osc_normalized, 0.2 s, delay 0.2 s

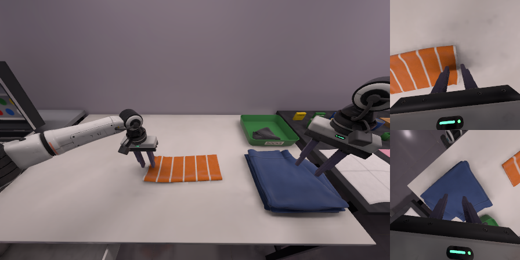R 411 -382 1001, 0 0 -100, 71 70 0, 46. L 521 221 857, 0 0 -100, 0 100 0, 36. Base. Head 0 40. Camera 155 0 1376, 77 0 -64, 0 -100 0

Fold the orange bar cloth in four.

[0.000, 0.000, 0.000, 0.000, 0.000, 0.000, 0.29, -0.001, 0.001, -0.034, 0.000, 0.000, 0.000, 0.43, 0.000, 0.000, 0.000, 0.000, 0.000]
